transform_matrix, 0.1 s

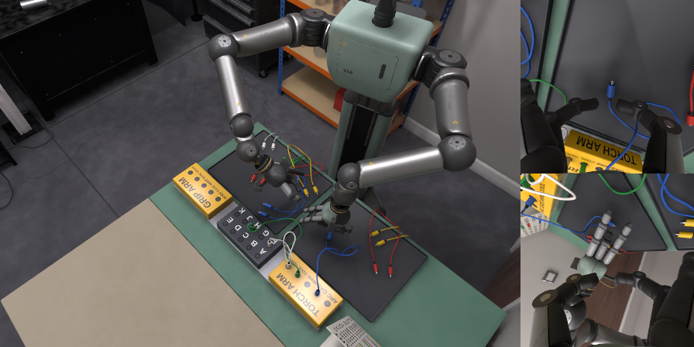R 570 -2 179, -11 79 -60, -79 -43 -43, 22, tips 0 -21 129, 23 102 129, 0 19 130, -23 102 129. L 567 122 58, 2 -6 -100, -13 99 -6, 22, tips 0 21 129, 23 -103 129, 0 -19 131, -23 -102 129. Base. Camera 1238 267 1271, -50 -32 -81, -52 85 -1
right matrix: 0.605 -0.789 -0.107 0.570 -0.425 -0.434 0.794 -0.002 -0.673 -0.435 -0.598 0.179; gripper: 0.022; thumb: 0.000 -0.021 0.129; index: 0.023 0.102 0.129; middle: 0.000 0.019 0.130; ring: -0.023 0.102 0.129
left matrix: -0.992 -0.128 0.016 0.567 -0.128 0.990 -0.055 0.122 -0.009 -0.057 -0.998 0.058; gripper: 0.022; thumb: 0.000 0.021 0.129; index: 0.023 -0.103 0.129; middle: 0.000 -0.019 0.131; ring: -0.023 -0.102 0.129
base: 0.000 0.000 0.000

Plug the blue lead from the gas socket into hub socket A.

right matrix: 0.605 -0.789 -0.108 0.570 -0.426 -0.434 0.794 -0.002 -0.673 -0.434 -0.599 0.179; gripper: 0.023; index: 0.023 0.102 0.130; middle: 0.000 0.020 0.131; ring: -0.023 0.102 0.130
left matrix: -0.989 -0.147 0.013 0.566 -0.147 0.987 -0.059 0.120 -0.004 -0.060 -0.998 0.054; index: 0.023 -0.102 0.129; ring: -0.023 -0.103 0.129
